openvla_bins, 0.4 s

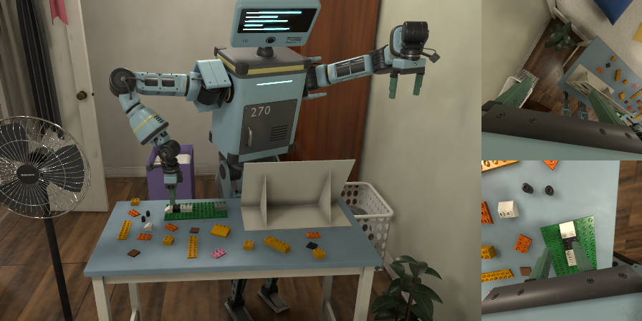R -275 155 1625, 0 93 37, -10 -37 92, 41. L 580 -237 1423, 0 93 37, -89 17 -43, 110. Base. Camera 828, 0 -93 -38

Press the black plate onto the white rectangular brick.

187 146 90 128 117 124 120 128 128 128 128 128 128 255 128 128 128
